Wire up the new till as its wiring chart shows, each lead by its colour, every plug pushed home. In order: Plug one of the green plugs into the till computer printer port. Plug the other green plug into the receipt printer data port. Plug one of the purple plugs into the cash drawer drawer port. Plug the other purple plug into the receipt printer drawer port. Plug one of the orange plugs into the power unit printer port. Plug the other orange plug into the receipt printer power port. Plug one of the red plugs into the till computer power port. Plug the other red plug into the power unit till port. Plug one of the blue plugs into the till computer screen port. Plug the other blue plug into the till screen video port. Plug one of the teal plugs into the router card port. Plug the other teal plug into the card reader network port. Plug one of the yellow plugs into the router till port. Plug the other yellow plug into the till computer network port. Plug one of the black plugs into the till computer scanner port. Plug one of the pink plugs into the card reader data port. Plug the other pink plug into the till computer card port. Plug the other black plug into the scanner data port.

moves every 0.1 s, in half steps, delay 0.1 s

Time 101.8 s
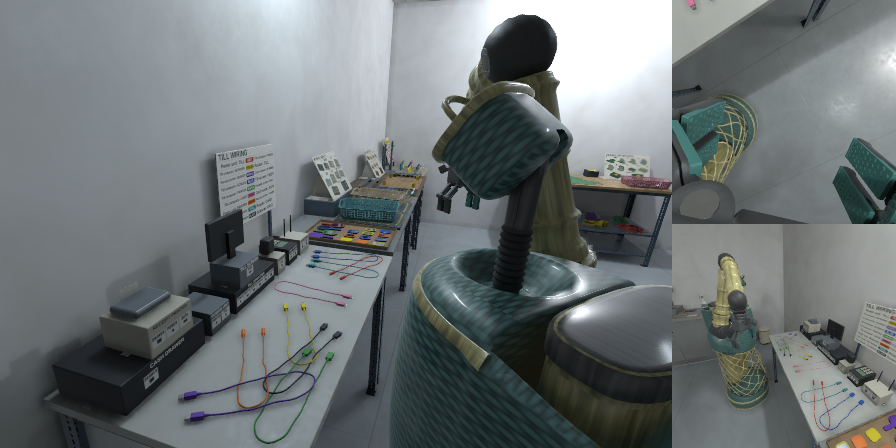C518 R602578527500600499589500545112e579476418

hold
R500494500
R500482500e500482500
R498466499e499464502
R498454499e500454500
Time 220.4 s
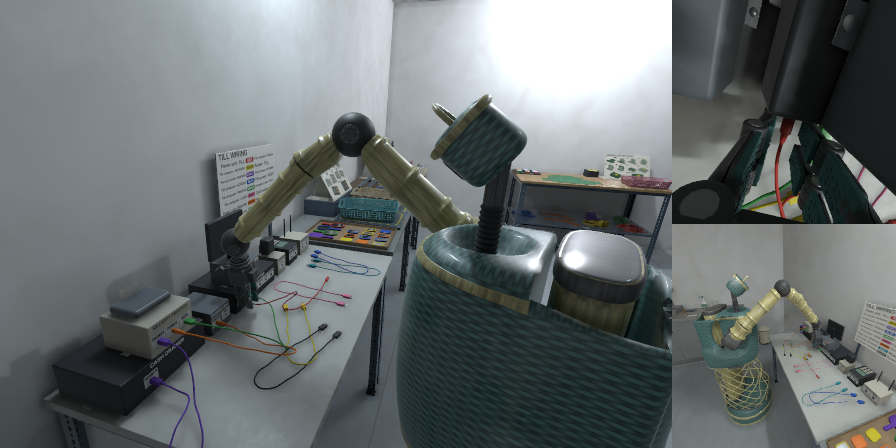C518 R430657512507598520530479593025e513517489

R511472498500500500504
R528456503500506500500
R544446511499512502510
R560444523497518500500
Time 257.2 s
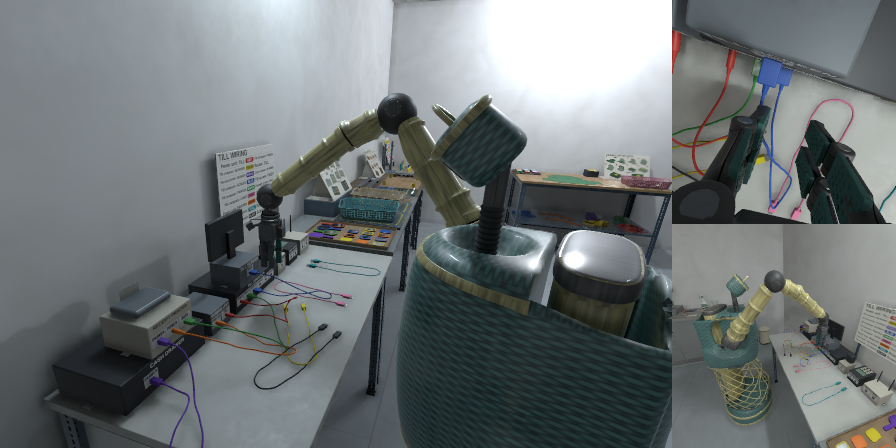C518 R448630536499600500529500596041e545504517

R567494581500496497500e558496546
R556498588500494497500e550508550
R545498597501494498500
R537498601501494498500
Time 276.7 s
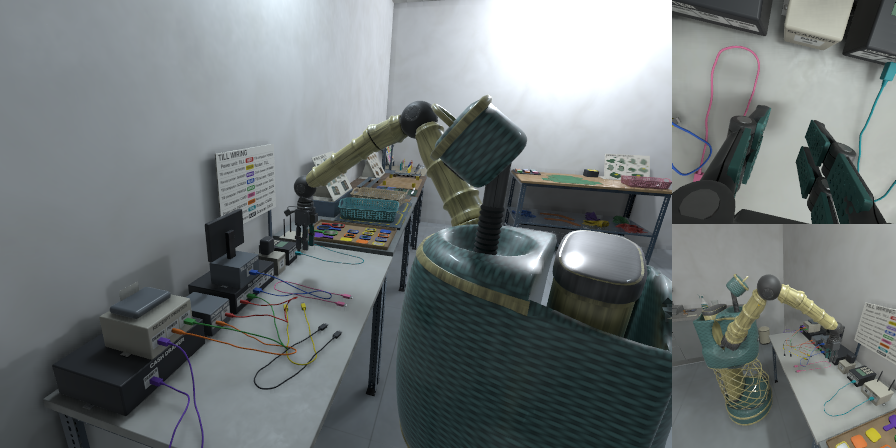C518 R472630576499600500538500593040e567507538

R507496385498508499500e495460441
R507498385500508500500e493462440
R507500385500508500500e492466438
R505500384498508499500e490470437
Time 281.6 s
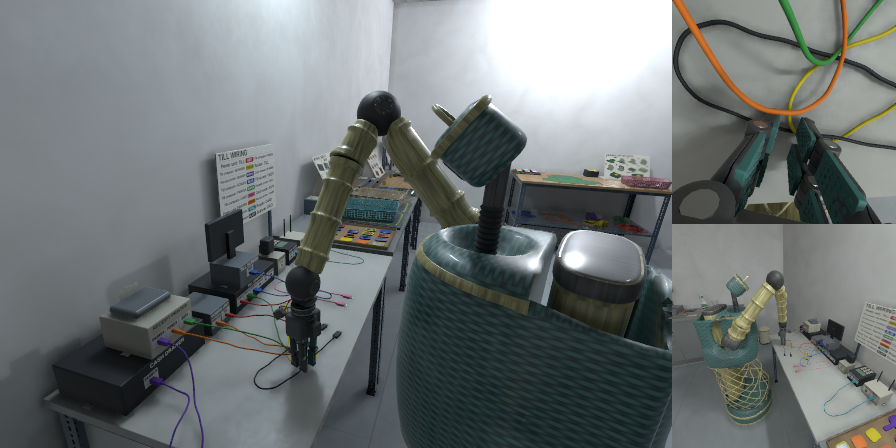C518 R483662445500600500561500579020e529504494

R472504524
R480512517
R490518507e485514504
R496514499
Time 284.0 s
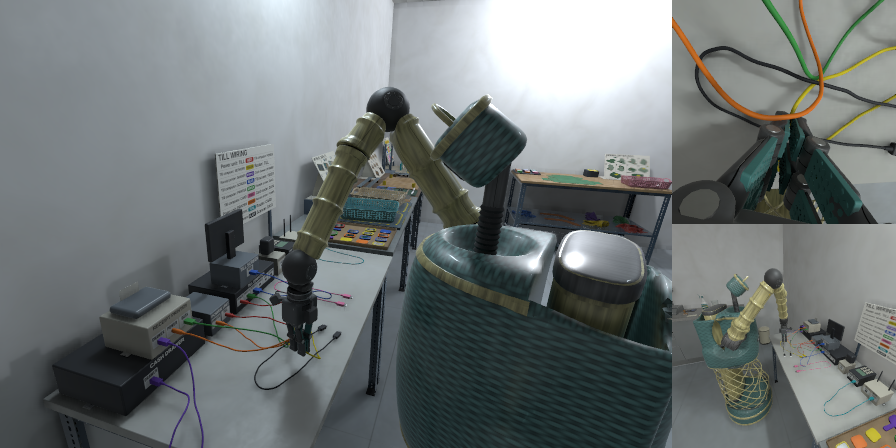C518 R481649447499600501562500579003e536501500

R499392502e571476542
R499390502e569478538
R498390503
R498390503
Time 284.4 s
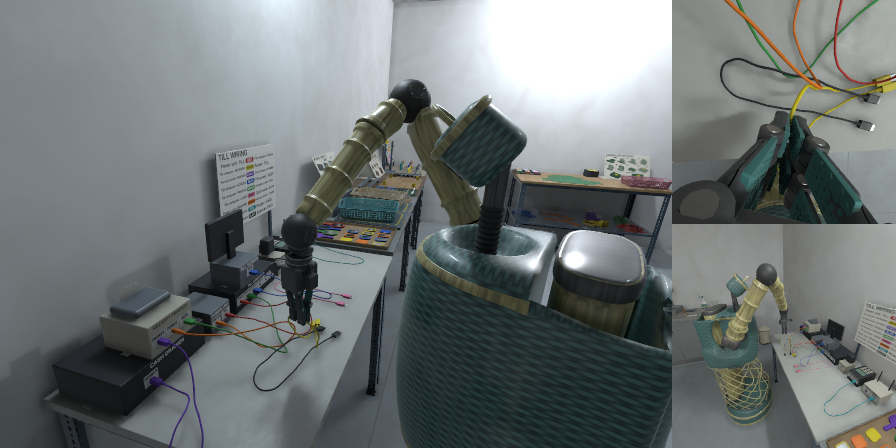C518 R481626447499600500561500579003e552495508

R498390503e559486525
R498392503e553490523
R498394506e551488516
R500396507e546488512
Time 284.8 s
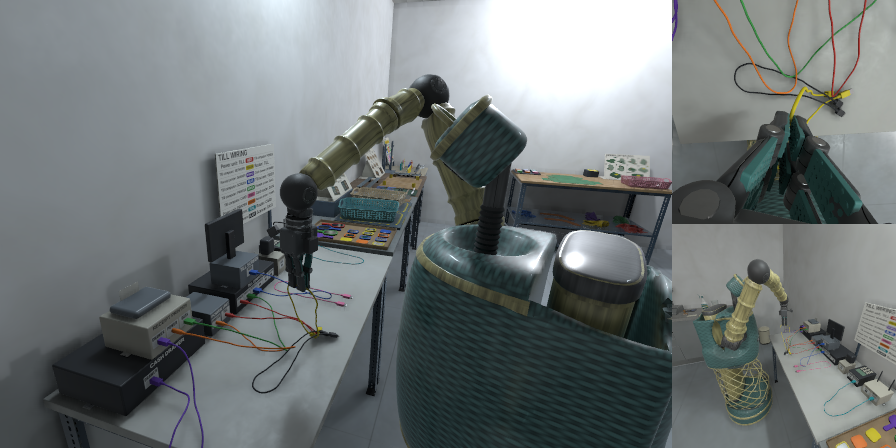C518 R480603448499600500561500579003e565491513

R501400508e544490511
R500406513e540492510
R501410516e537494508
R501410516e534494505
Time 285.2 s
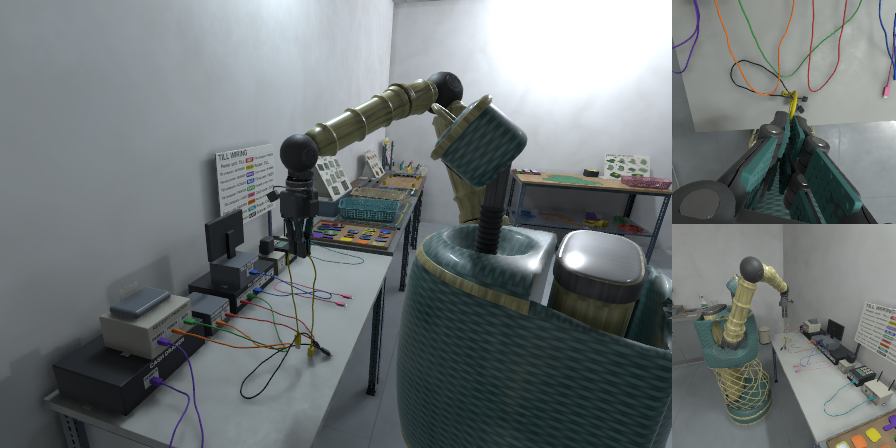C518 R480581451500600500561500579003e575489515

R500414513
R500432510
R501454508
R501476506
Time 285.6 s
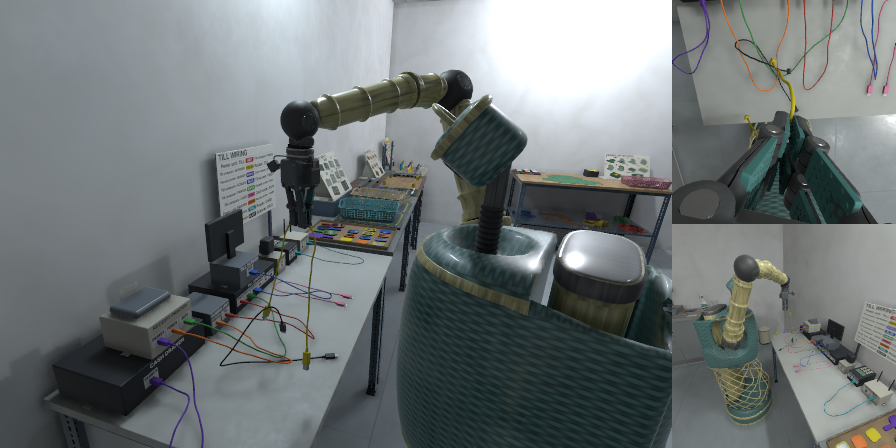C518 R481565453500600500561500579003e582488516

hold
hold
hold
R498500499
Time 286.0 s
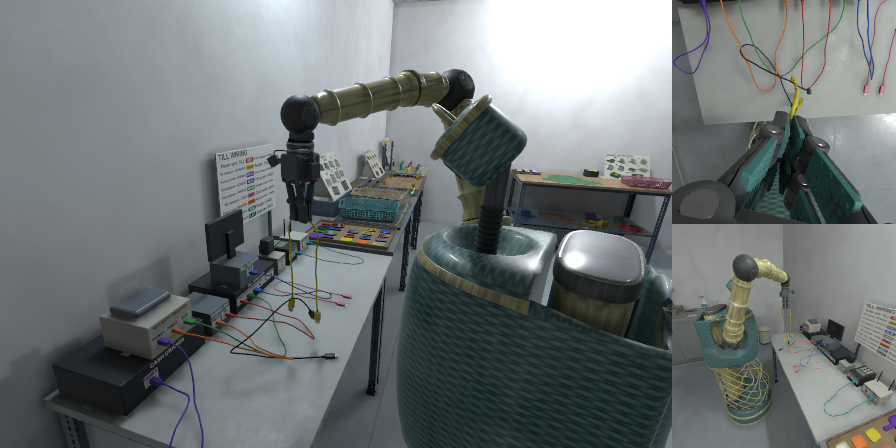C518 R481563454500600501561500579003e583487516

hold
R497500498
hold
hold
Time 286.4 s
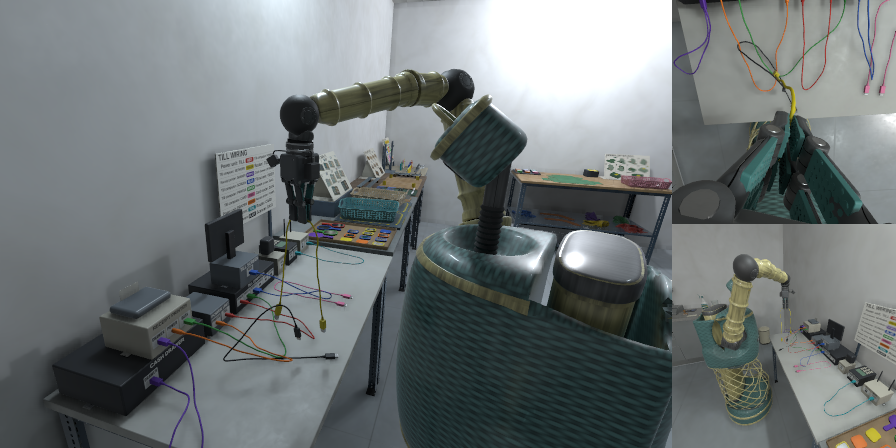C518 R481563454500600501561500579003e583487515

hold
hold
hold
hold
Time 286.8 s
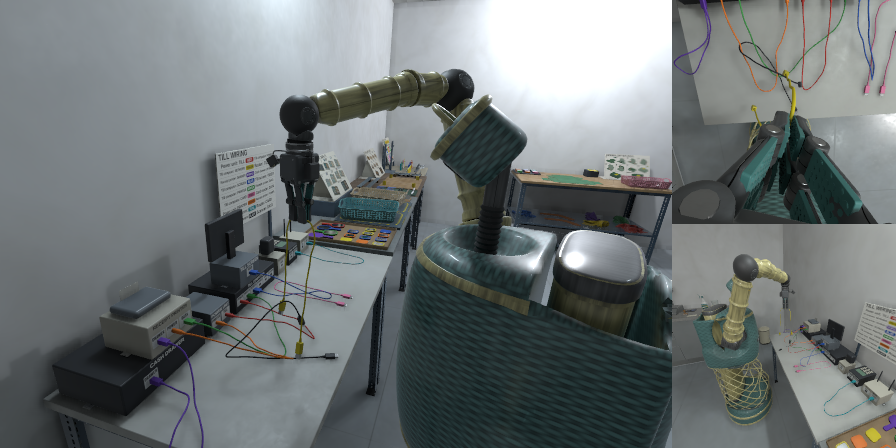C518 R481563454500600501561500579003e583487515

hold
hold
hold
hold
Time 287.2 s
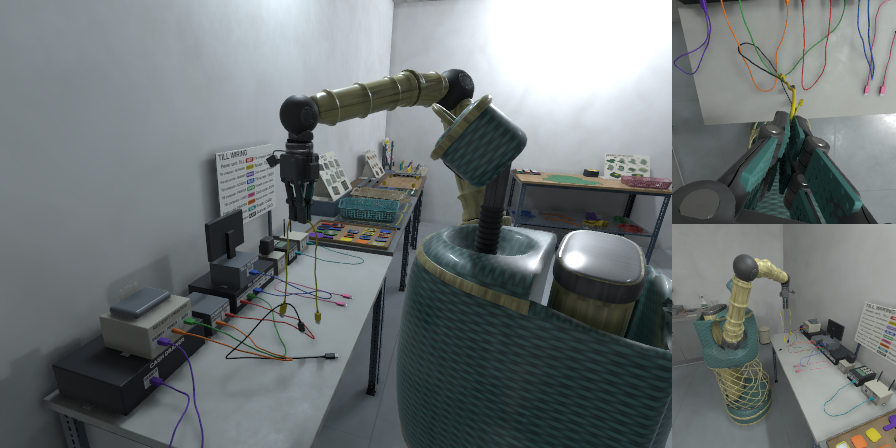C518 R481563454500600501561500579003e583487515

hold
hold
hold
hold
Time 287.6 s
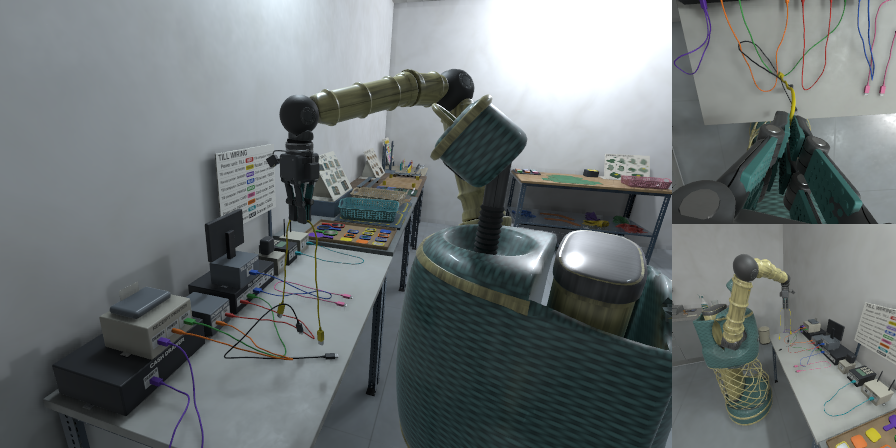C518 R481563454500600501561500579003e583487515

hold
hold
hold
hold
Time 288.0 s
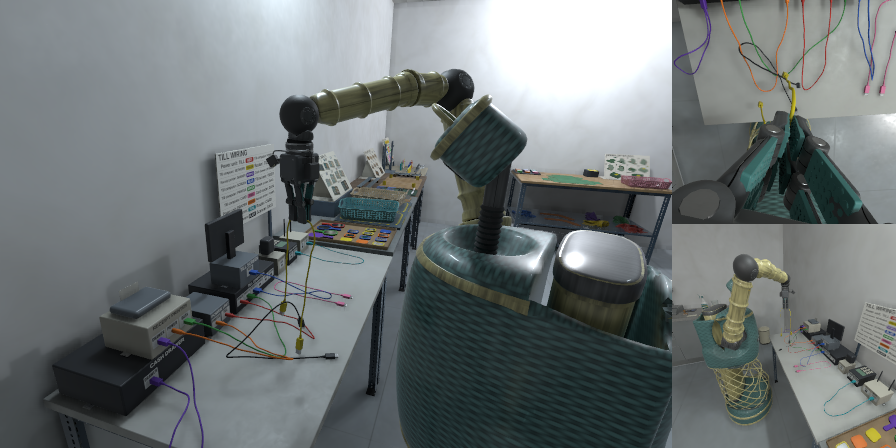C518 R481563454500600501561500579003e583487515

hold
hold
hold
hold
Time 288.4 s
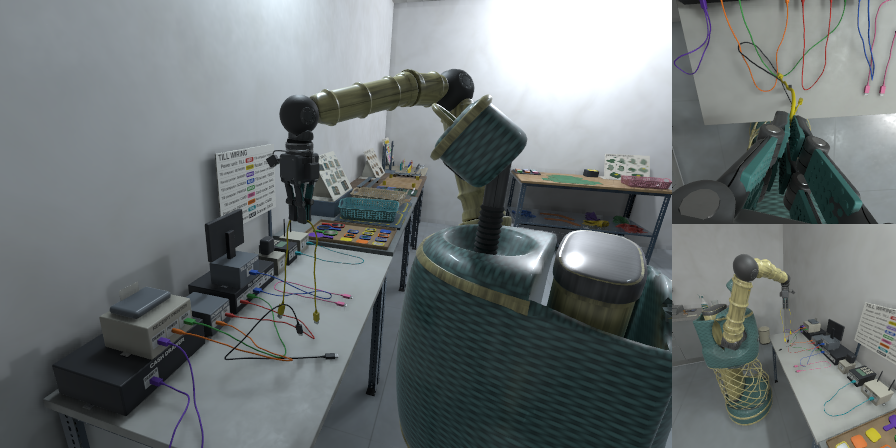C518 R481563454500600501561500579003e583487515

hold
hold
R502500517
R504500538498502499500e513512530
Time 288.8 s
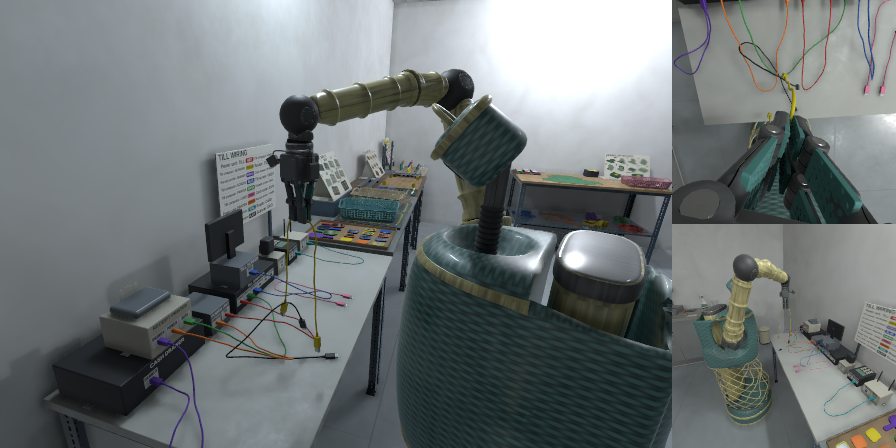C518 R481563454500600501561500579003e583487515

R507500570e522520547
R507502600500504500500e533524555
R510502616500506500500e543528560
R513502622502506501500e544530558
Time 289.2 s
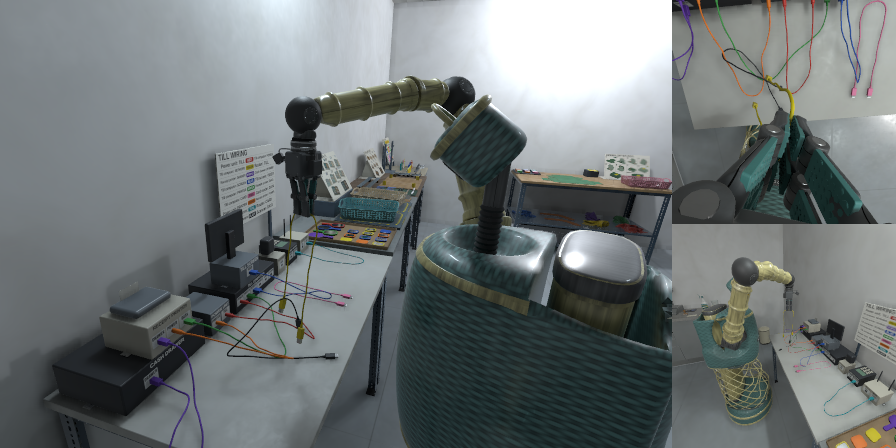C518 R482563471500600499564501577003e587491524

R513502625503506500500e543532555
R510502626503506500500e540532553
R510502626501506498500e538532549
R512502627501506498500e538532546
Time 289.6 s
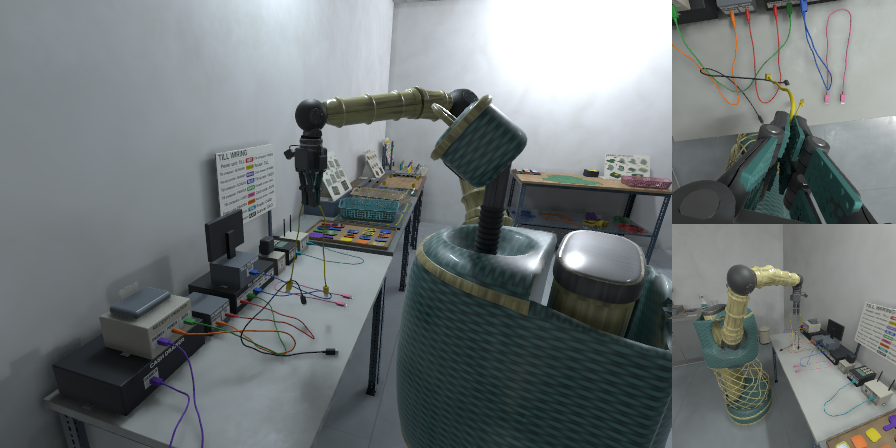C518 R484564498500600499567501574003e597499537

R512504627503506500500e536534542
R510504626503506500500e531534539
R509508620503506500500e527534538
R509514617503508500500e523532535
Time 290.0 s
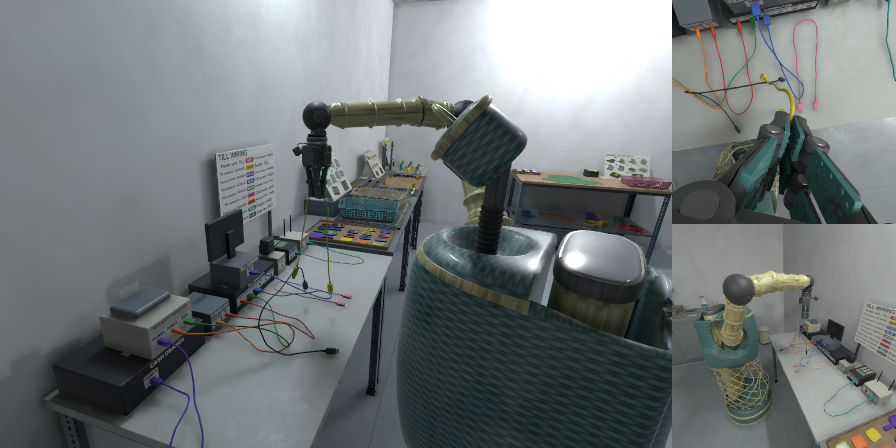C518 R487565526500600499570501571003e605506547

R510520616503508500500e520532533
R510526613503510500500
R509532607502512501500
R508536602502512501500e511532528
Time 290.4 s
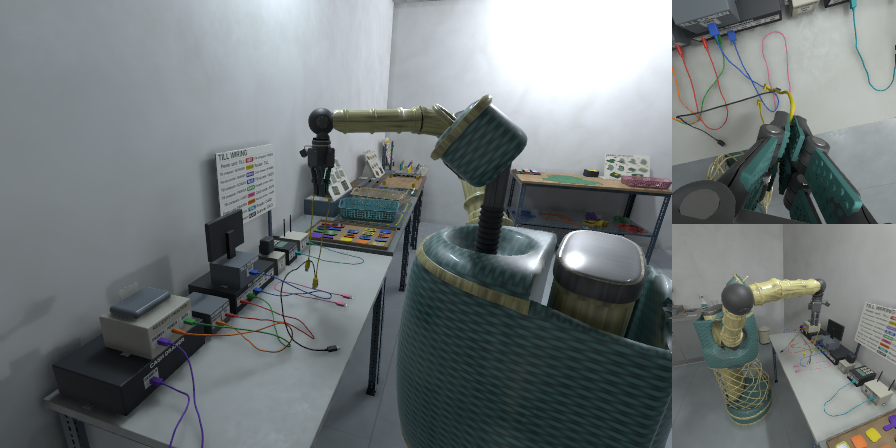C518 R489570551500600499575500566003e609514555

R510540600503512500500e507534528
R509544597501512498500e505532526
R517548590501510498500e512530524
R528552582502510501500e522532524
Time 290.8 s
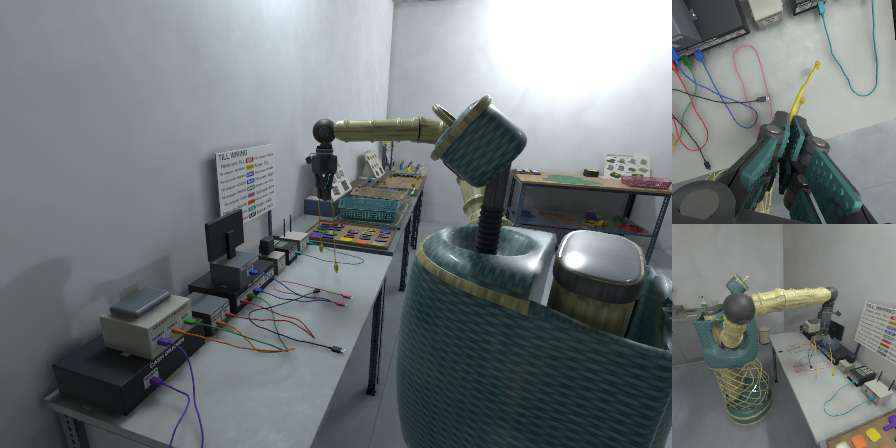C518 R491579572500600499580500559003e611521561

R538560569502508501500e533536525
R547564558502506501500e539538525
R551566549e546540522
R556568542501502498500e549542522
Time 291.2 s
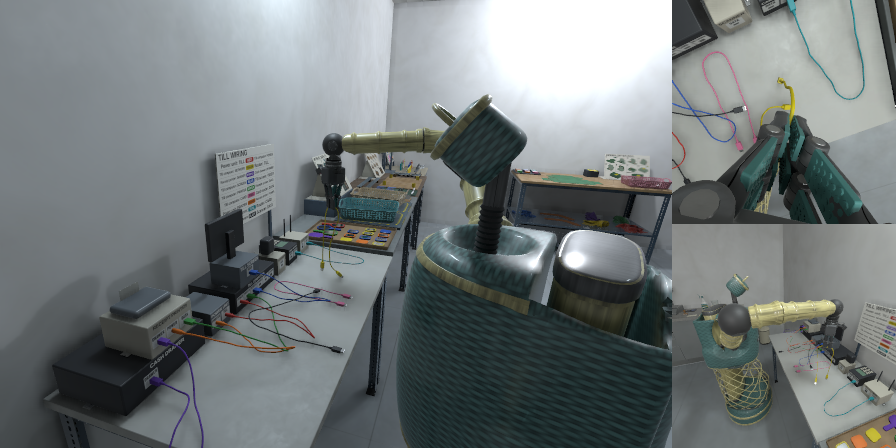C518 R500593587500600499583501555003e618529566

R557572538501502498500e548542519
R555578537e548546519
R555580537500502500500e548550519
R557582538e550550517
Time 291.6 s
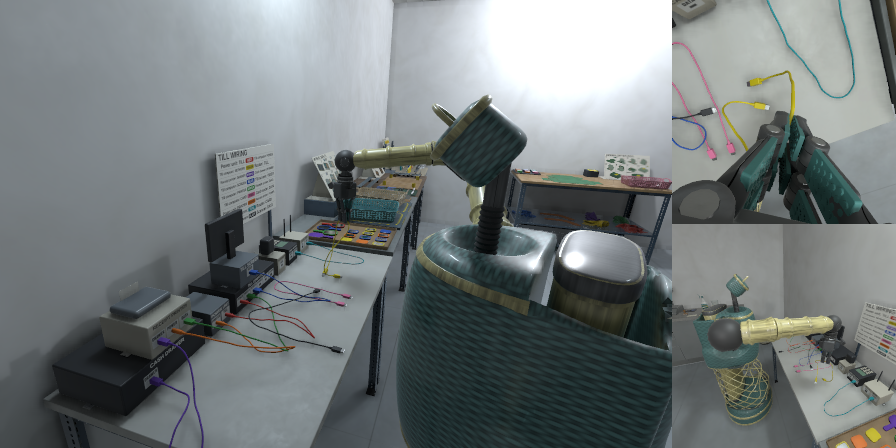C518 R512609596500600499584500554003e629539571

R556584535e546552515
R555584534e545554514
R555584534e544552511
R555584534e541548509
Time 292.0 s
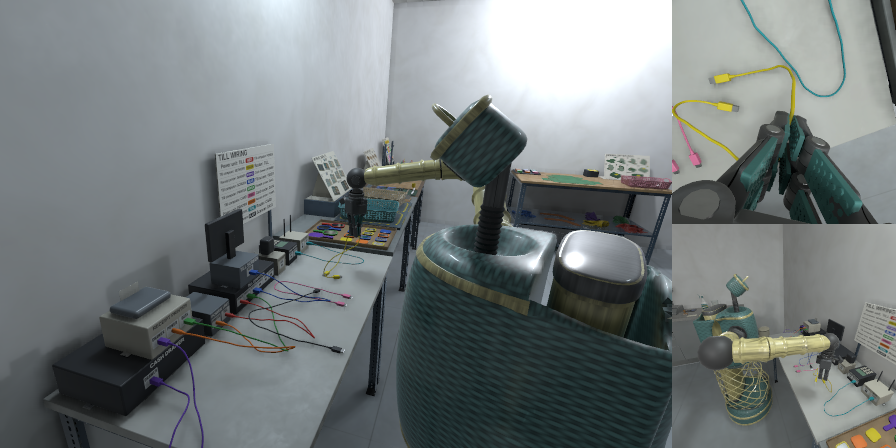C518 R525628604500600499584501554003e639550574

R553584535e538552509
R553582535e537552508
R549578532e534548505
R543572525e528542503
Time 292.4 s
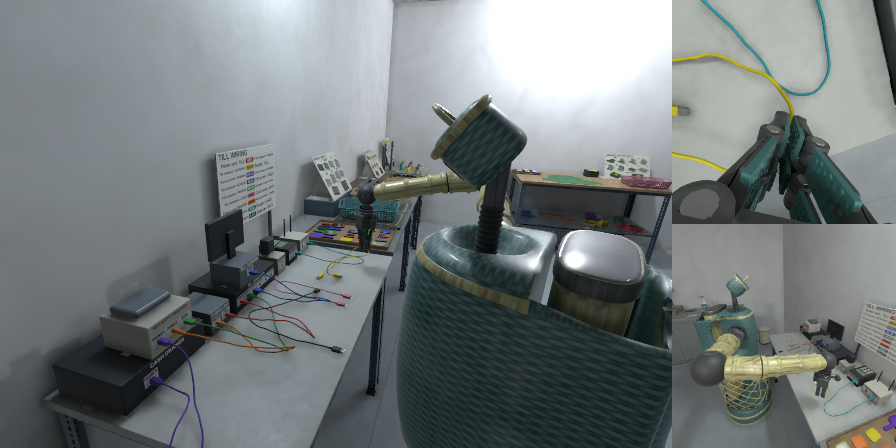C518 R536646612500600499584501554003e648561576

R536564519e520536503
R530556517e516528502
R522544514e510524503
R516532509501500498519
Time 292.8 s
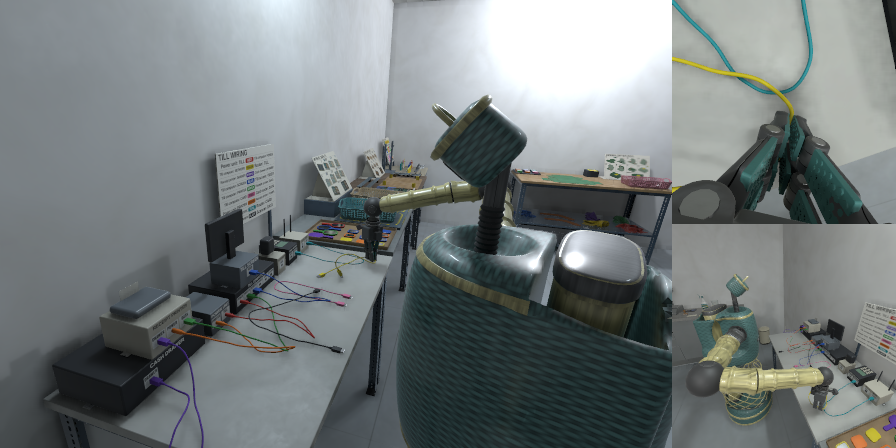C518 R544660616500600499584500554003e653569577

R509518502
hold
hold
hold
